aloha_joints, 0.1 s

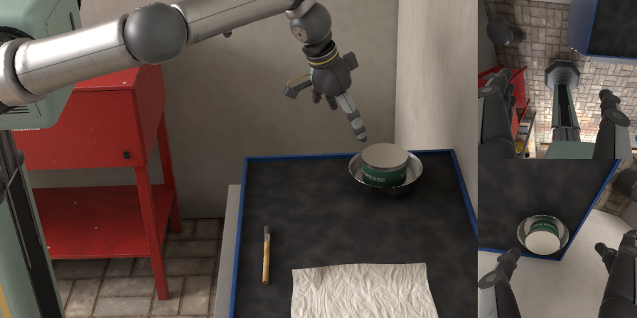R joints 111 19 -108 69 -70 14 32, 711 -106 154, 28 13 -95, -37 93 2, 115, tips 0 -67 145, 23 98 133, 0 66 147, -23 97 134. L joints 147 21 -120 104 -73 49 -104, 473 110 297, 0 0 -100, 0 -100 0, 126, tips 0 76 145, 23 -74 147, 0 -74 147, -23 -74 147. Torso joints 785. Camera 638 -1482 953, -9 84 -54, 100 6 -8
[2.568, 0.366, -2.089, 1.809, -1.271, 0.862, -1.814, 1.00, 0.000, 0.076, 0.145, 0.023, -0.074, 0.147, 0.000, -0.074, 0.147, -0.023, -0.074, 0.147, 1.931, 0.327, -1.889, 1.206, -1.213, 0.249, 0.554, 0.91, 0.000, -0.067, 0.145, 0.023, 0.098, 0.133, 0.000, 0.066, 0.147, -0.023, 0.097, 0.134, 0.785]

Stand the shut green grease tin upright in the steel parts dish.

done
